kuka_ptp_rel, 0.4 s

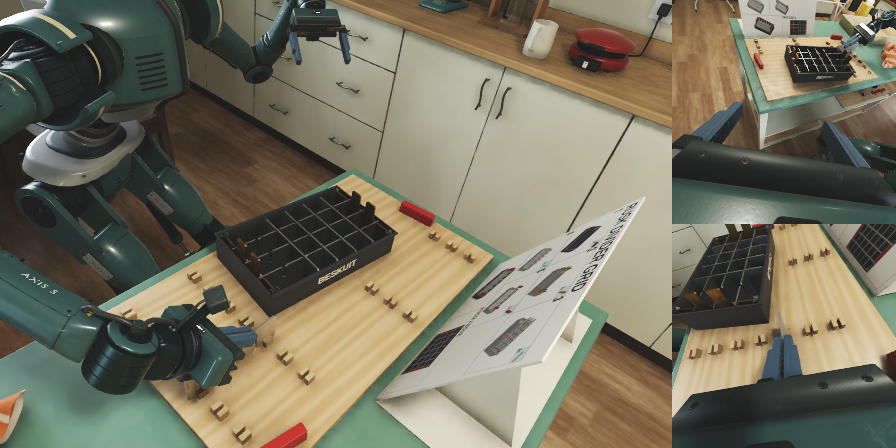R joints 103 83 -124 80 -25 59 -95, 463 -424 62, 37 72 -59, 89 -46 0, 2. L joints 18 45 25 130 -84 97 -15, 377 256 228, 46 -69 -56, -83 -55 0, 110. Torso joints 294. Base. Camera 625 -815 633, -11 77 -63, 96 24 12

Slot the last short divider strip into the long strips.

R: PTP_REL {A1 6.73, A2 3.39, A3 5.73, A4 3.50, A5 -8.63, A6 5.35, A7 12.42}
R: GRIP(0.0)
